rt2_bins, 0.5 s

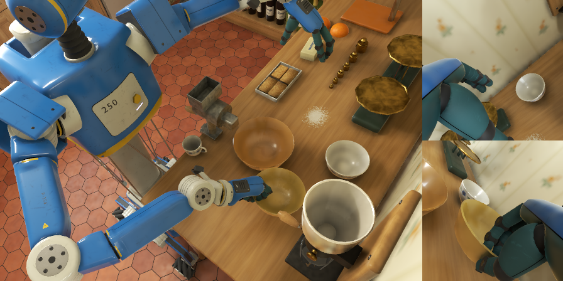R 562 46 131, 18 22 -96, 61 74 28, 2, tips 14 28 125, 21 44 116, 5 45 114. L 490 367 381, 0 0 -100, -100 0 0, 96, tips 15 12 123, 21 -106 124, 4 -106 125. Camera 774 -250 989, -43 36 -83, 78 61 -14

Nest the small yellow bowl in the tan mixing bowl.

0 82 194 141 131 125 186 255 128 128 128 128 128 128 128 128 128 128 128 128 128 128 128 0 128 128 128 128 128 128 128 128 128
